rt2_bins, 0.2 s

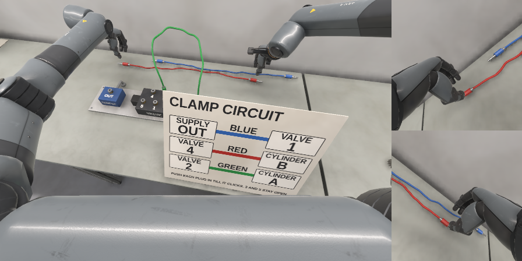R 676 -269 76, 2 -3 -100, 99 -16 3, 29, tips 17 24 123, 26 69 125, 6 69 124, -13 40 67. L 780 343 81, 4 4 -100, -98 19 -3, 29, tips 17 -24 123, 26 -69 125, 6 -69 125, -13 -40 67. Base. Head 0 62. Camera 114 0 559, 47 0 -88, 0 -100 0

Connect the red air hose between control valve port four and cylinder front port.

0 129 129 106 126 128 118 178 128 128 128 128 128 128 128 128 128 128 128 128 129 129 106 128 128 130 177 128 128 128 128 128 128 128 128 128 128 128 128 128 128 128 128 128
